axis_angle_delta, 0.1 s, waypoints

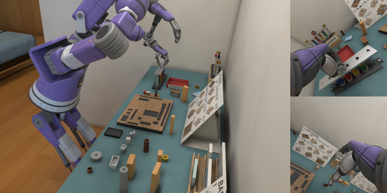R 462 -25 1304, 0 0 -100, 100 0 0, 96, tips 15 -12 123, 21 106 124, 4 106 125, -13 107 122. L 351 616 947, 7 4 -100, -100 3 -7, 19, tips 15 -30 124, 23 -64 125, 6 -64 124, -10 -44 55. Base. Camera 642 -1011 1552, -21 86 -47, 96 27 6

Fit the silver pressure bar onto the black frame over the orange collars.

right position: -0.1 -0.1 0.1
left position: 0.0 0.0 -0.8; gripper: 0.5; thumb: 0.2 -2.3 -0.9; index: -0.1 1.3 -0.5; middle: 0.0 1.1 -0.5; ring: 0.0 0.0 0.0
base: 0.0 0.0 0.0
